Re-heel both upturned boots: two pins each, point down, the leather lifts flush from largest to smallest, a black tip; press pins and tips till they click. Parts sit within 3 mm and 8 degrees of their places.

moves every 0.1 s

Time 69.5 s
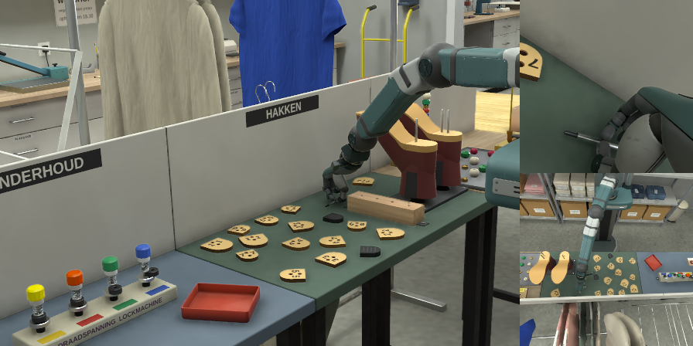C516 R546663723501600500451500587000t517534607i519551606m506544568e597557639

R500501500500501501500m500500498
Rm500500499
hold
Rt501503499i500498500
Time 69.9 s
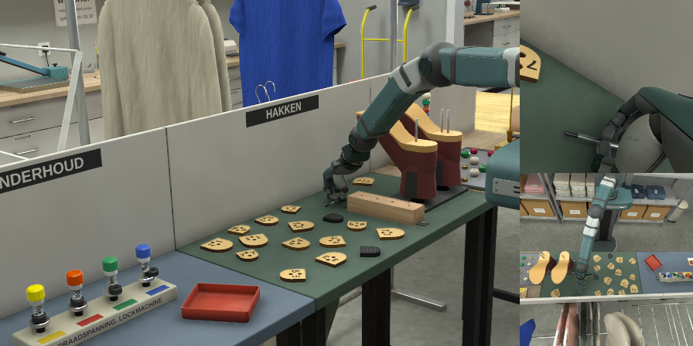C516 R546662723500600500452500588000t517535606i520550606m506544566e597556639

Rt501504498m500500499
R501499501
R501496500
R500494501t501504499
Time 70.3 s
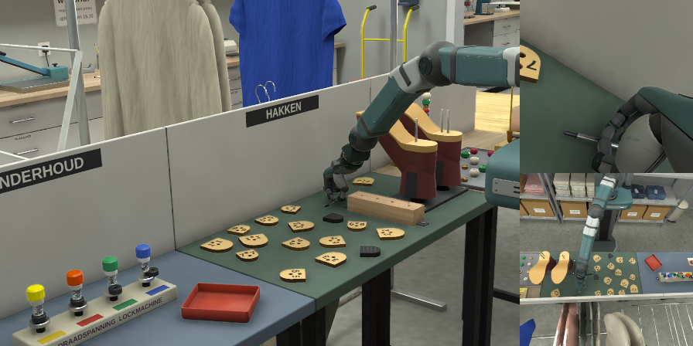C516 R546662723500600500452500588000t517537605i520549607m506544566e597556639

R500492501
R500493500t501503499m500501499
R500496500i500498499
hold
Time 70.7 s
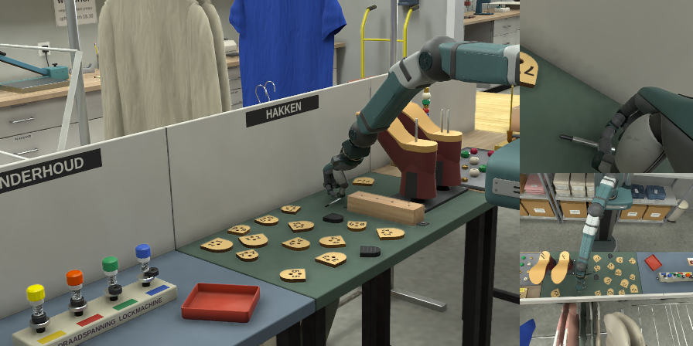C516 R546659723500600500452500588000t518538606i520549607m506544565e597553638

Rt500503499
Ri500499499
R500499500t500499500i499504500m500499503
Rt501495502i499510501m500499504
Rt500492501i498513501m500499508
